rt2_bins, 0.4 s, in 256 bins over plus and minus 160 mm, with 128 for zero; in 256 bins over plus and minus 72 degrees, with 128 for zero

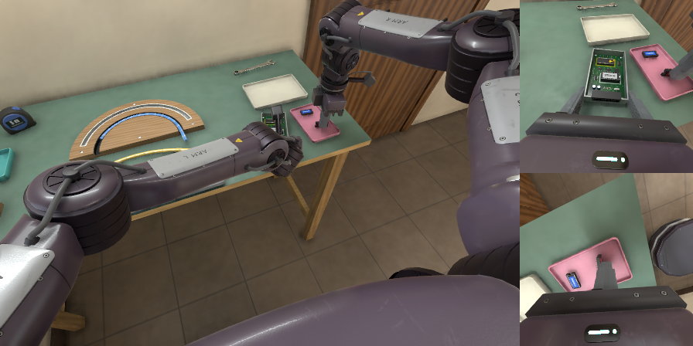R 588 -410 829, 0 0 -100, -96 29 0, 0. L 583 -256 818, 74 -27 -61, -34 -94 0, 75. Camera 125 -30 1360, 55 -21 -81, -36 -93 0

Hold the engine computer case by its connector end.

0 136 126 129 128 128 128 255 128 128 128 128 128 128 105
